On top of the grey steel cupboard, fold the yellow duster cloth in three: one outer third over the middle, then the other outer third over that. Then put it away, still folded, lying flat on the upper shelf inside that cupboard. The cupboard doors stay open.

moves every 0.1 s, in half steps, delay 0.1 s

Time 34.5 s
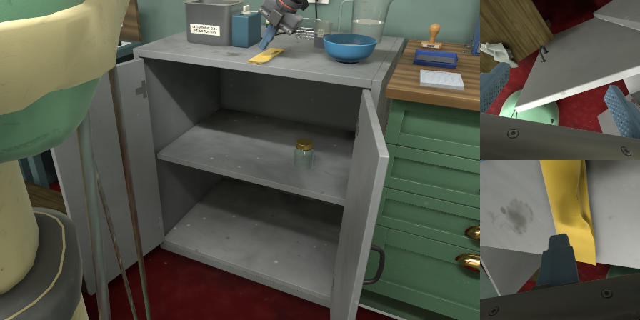C530 R519571539455586521578550463000e597469424 L374560533500600500594500535110e322516418

R496524500
R497516497
R495506489
R491500480
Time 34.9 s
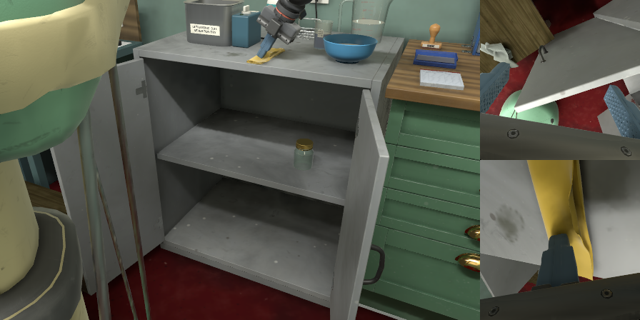C530 R518577539455586521578550463000e595473425 L374560534500600500594500535110e322516418

R487498471
R485498467
R486498469
R489496474
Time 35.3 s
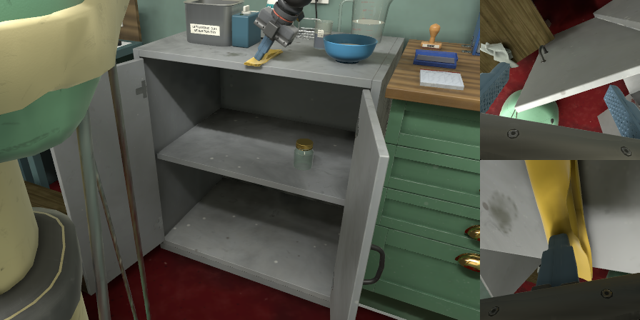C530 R515578534455586522578550463000e597471423 L374560533500600500594500535110e322516418

R493486485503494492500
R494476492506488484500
R494468492507484477500
R493466485508480474510
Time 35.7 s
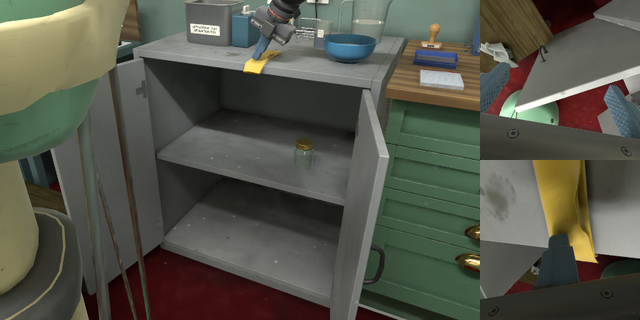C530 R514576531459588522582547467000e598469423 L374561533500600500594500535110e322516418

R495472485509478472506
R497484484511480471508
R495492485511480471500
R495494485509478472509
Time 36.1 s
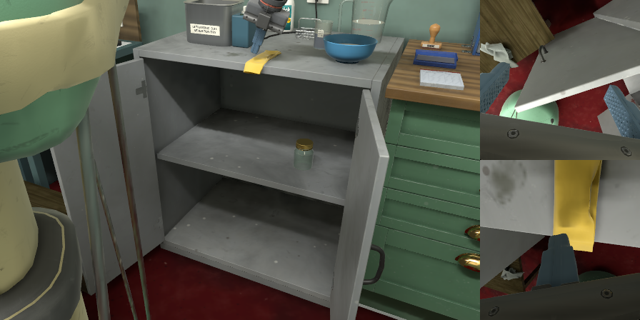C530 R513571529474594523594531483000e598467423 L374560533500600500594500535110e322516418

R494494483509478472500
R494494483511478471504
R494494483511480471500e486514517
R494494483511480471500
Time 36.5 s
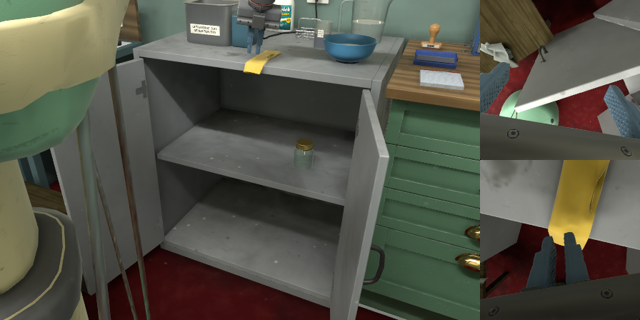C530 R512571526490596527599511501011e597467424 L374561534500600500594500535110e322516418

R494492483511480471500
R496494482509478472505
R494494483509478472500
R494494483511478471503
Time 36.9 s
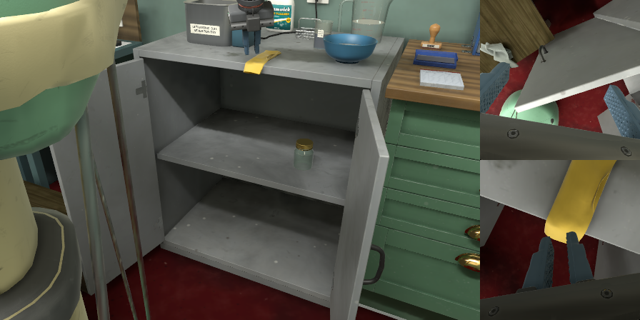C530 R512570522505594534598489516016e596468426 L374560533500600500594500535110e322516418

R493494484511480471500
R493494484509480472500
R493494485511478471500
R496496486511478471505
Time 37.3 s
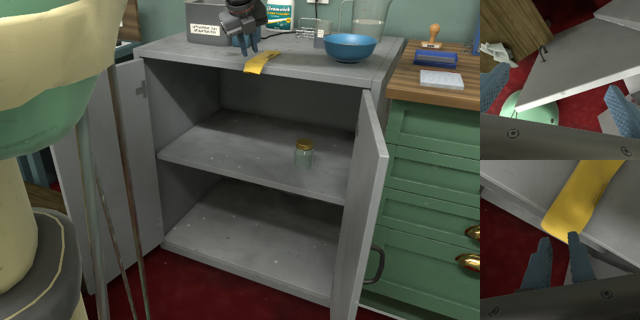C530 R510569519518589542590468529019e595471427 L374560533500600500594500535110e322516418

R497498488511480471500
R496500491511480471507
R496504491509478472500
R497508493509478472506
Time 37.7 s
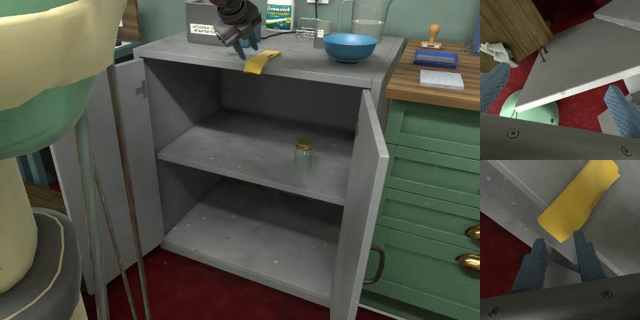C530 R510570517529580553575447539031e593474428 L374560533500600500594500535110e322516418

R498512496511480471500
R499514498511480471506
R500516500511478471500e482524514
R503518501511478471507
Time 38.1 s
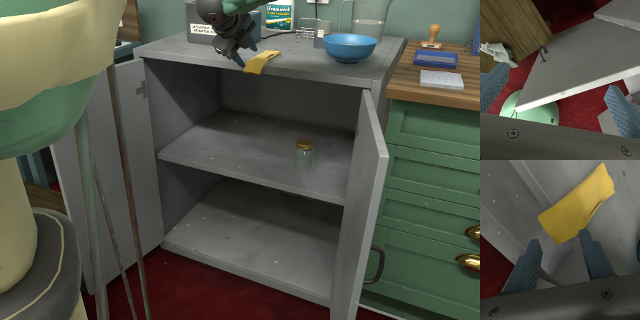C530 R509573517535569563556430545043e591479430 L374560533500600500594500535110e322516418

R502518504511478471500
R501518502510480474503
R501516502509484476500
R501512502507488481500
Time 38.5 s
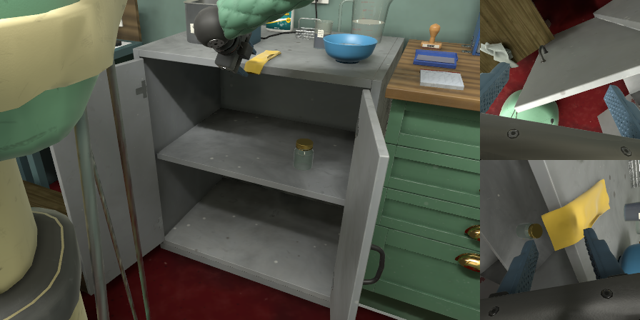C530 R510577518537556574532417546053e588483431 L374560533500600500594500535110e322516418

R498504501504492489500
hold
R498496496
hold
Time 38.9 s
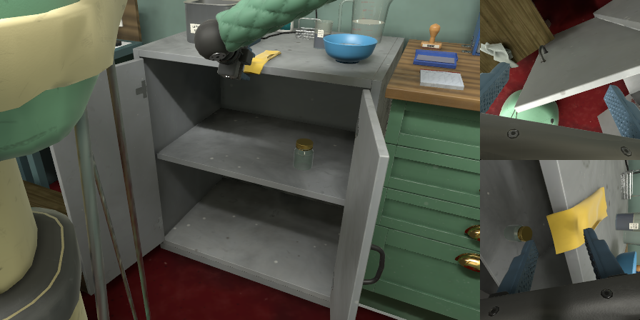C530 R510579519537550578522413545053e587485431 L374560533500600500594500535110e322516418

R501498497500500500503
R505500506
R510504517
R511504526
R512502527500500500494
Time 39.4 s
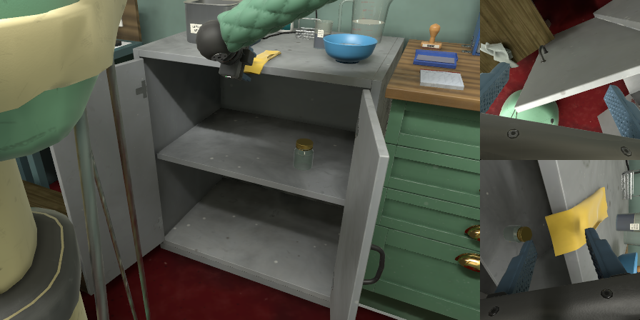C530 R511580521537550578522413545056e587485431 L374560533500600500594500535110e322516418

R511494526
R511486519500500500474
R503478507
R498474495500500500485
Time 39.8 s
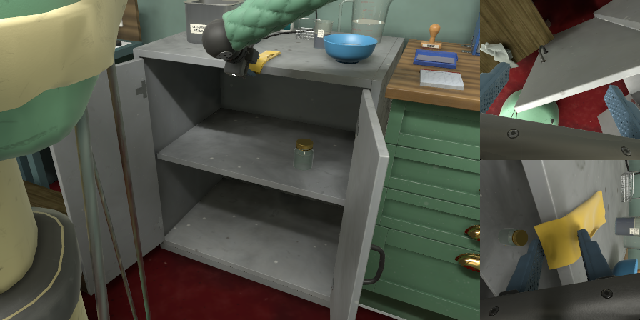C530 R514580527537550578522414545030e587484432 L374561534500600500594500535110e322516418

R496480491
R497492493502500499492
R498502495
R498504495
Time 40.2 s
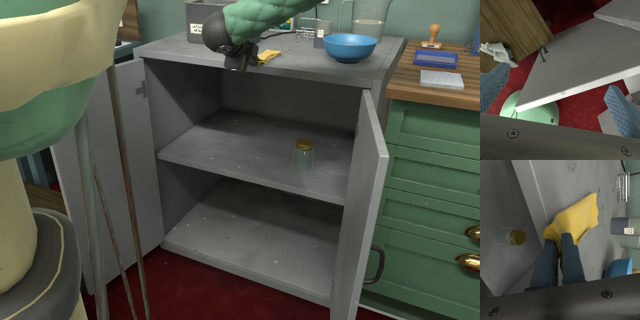C530 R514577526537550578522413545006e588483431 L374560533500600500594500535110e322516418

R497504493
R497504493
hold
hold
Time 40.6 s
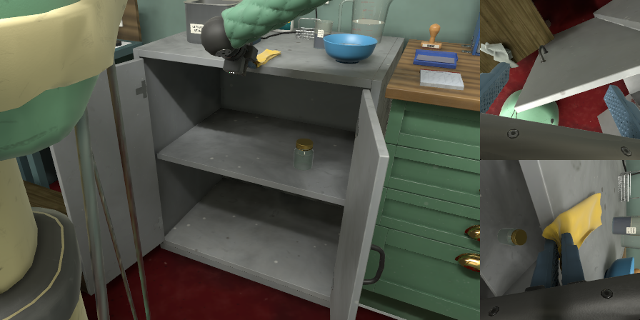C530 R513579525537550578521413545006e587484431 L374561534500600500594500535110e322516418

hold
R499494498500500500503
R501490502500500500512
R502486504
R501486502500500500508
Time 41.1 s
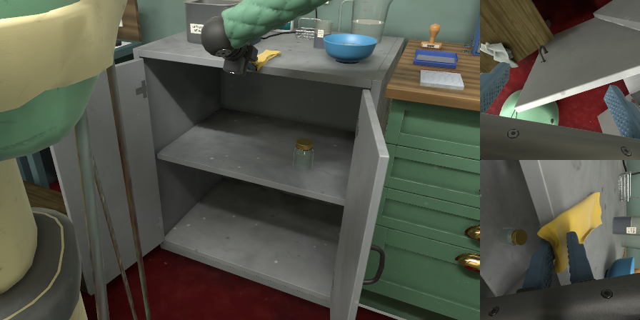C530 R513578525537550578522413545018e588484431 L374560533500600500594500535110e322516418

R500486500
R499488498500500500504
R497488493
R496490491
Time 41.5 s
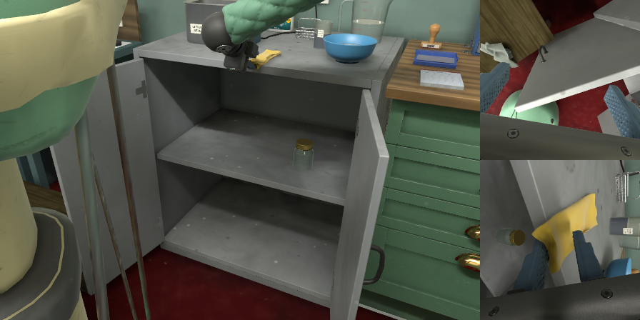C530 R513576526537550578522414545030e588483431 L374560533500600500594500535110e322516418

R499492492
hold
R498496496
hold
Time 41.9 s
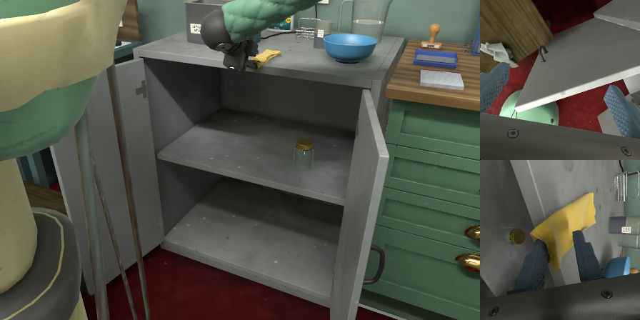C530 R513575525537550578522414545030e589482431 L374560533500600500594500535110e322516418

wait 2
R496496491
R493496484500500500503
R490496478
R490496478500500500517e493504508
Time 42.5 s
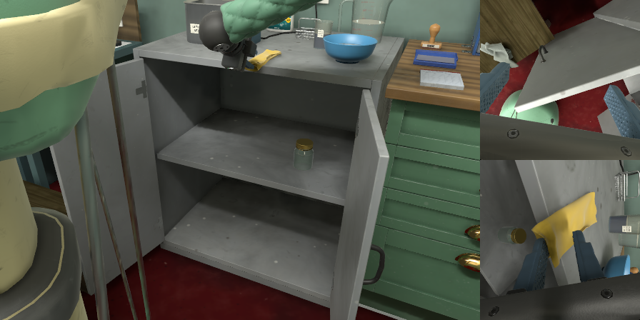C530 R512575523537550578522414545030e589483431 L374560533500600500594500535110e322516418

R490504478
R491512484502500499513
R496520491
R498520496500500500500
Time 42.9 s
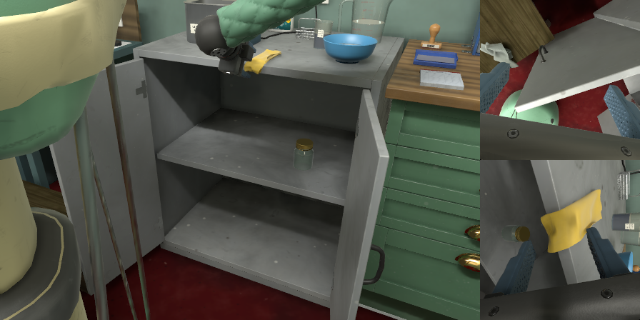C530 R510578519537550578521413545060e588483431 L374560533500600500594500535110e322516418

R499512498
hold
hold
hold
R499500498500500500509
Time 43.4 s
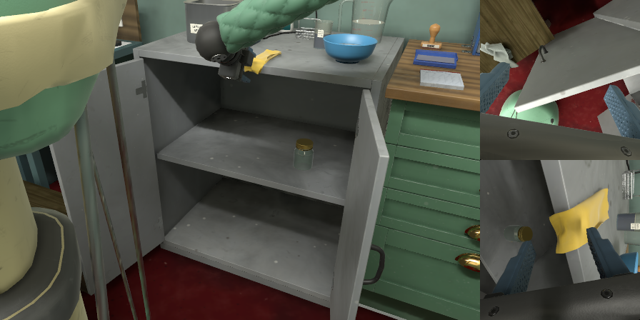C530 R510580519537550578522413545060e587485431 L374560533500600500594500535110e322516418

R500504500500500500518
R501506502
R502506504
R506504513
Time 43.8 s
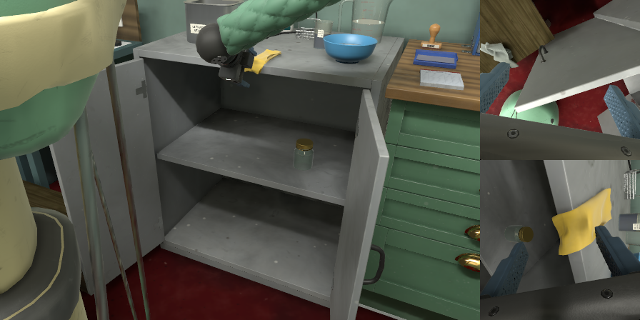C530 R511582520537550578522414545078e587486432 L374561533500600500594500535110e322516418

R511504524
R516504530
R515504528
R512508521
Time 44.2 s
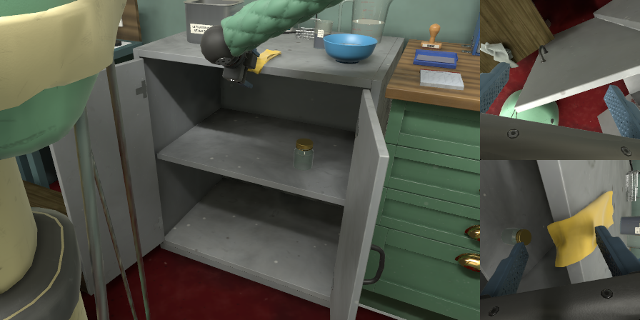C530 R513584525537550578522413545078e586486432 L374560533500600500594500535110e322516418

R504512509
R501514502
R500512500
R501506502
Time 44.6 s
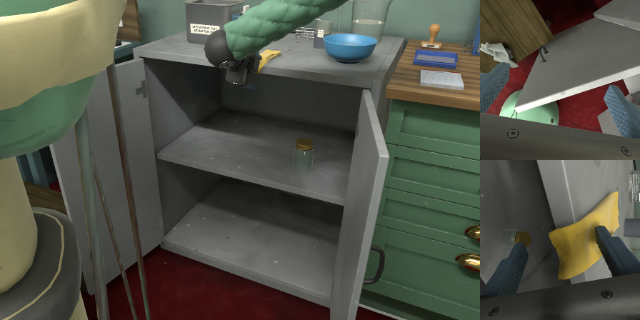C530 R515587528537550578522413545078e585488433 L374560533500600500594500535110e322516418

R502498504
R502498505
R503496507500500500497
R501490502
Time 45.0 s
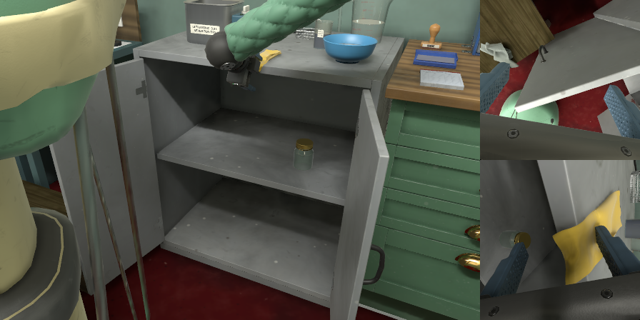C530 R515587529537550578522413545078e585488433 L374560533500600500594500535110e322516418

R499480498500500500496
R498474495
R498474495
R498482495
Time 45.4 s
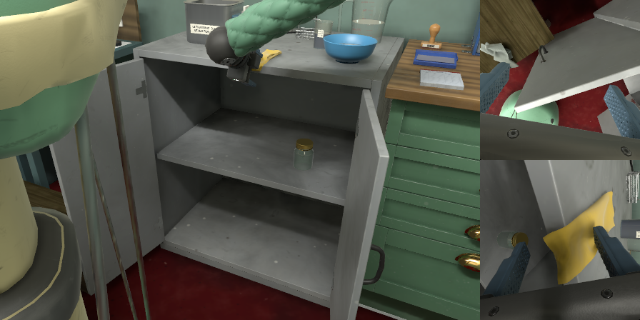C530 R515584529537550578522413545074e586487432 L374560534500600500594500535110e322516418

hold
hold
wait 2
R498488496500500500490
R498480496500500500478
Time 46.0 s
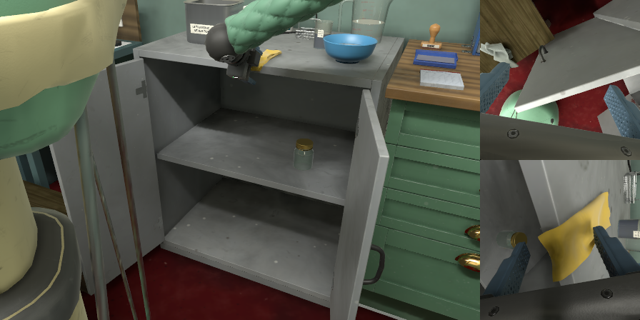C530 R515583529537550578522413545074e586486432 L374561534500600500594500535110e322516418

R499476494e497492508
R497478493500500500481
R495478494
R496482491500500500483
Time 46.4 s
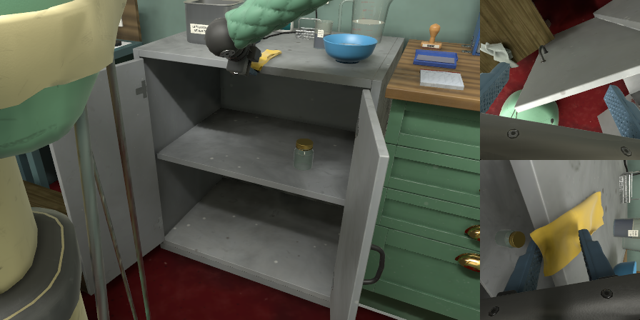C530 R515579528537550578522413545040e587483432 L374560533500600500594500535110e322516418

R495486489
R497486493
R497492493
hold
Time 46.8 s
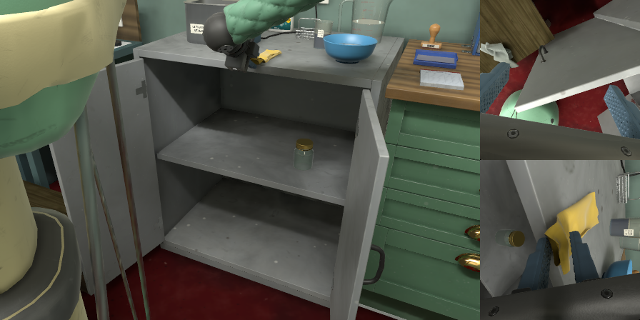C530 R514577527537550578522414545023e588482432 L374560533500600500594500535110e322516418

hold
hold
R498498495500500500495
R497500493500500500488
R497502493
